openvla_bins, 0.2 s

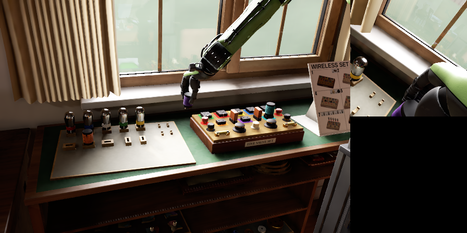R 50 -68 1086, -13 87 48, -40 -49 77, 27, tips 15 26 124, 23 68 126, 6 68 125, -10 43 56. Base. Camera 569, 3 -90 -43

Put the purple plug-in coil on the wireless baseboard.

128 128 128 128 128 128 32 128 128 128 128 128 128 128 128 128 128 128 128 81 128 128
